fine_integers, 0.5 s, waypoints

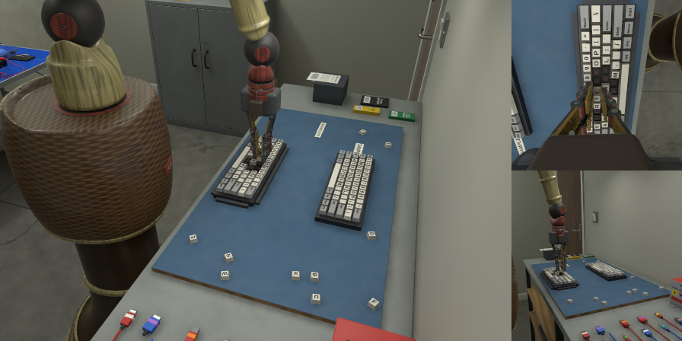R 445 51 73, 0 -1 -100, -98 20 0, 14. Base. Camera 532 -876 657, -9 82 -57, 99 11 0
44456,5102,7332,19847,-24269,158,1376,0,0,0

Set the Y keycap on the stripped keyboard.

44525,5387,7183,19416,-24674,-49,913,1,1,2
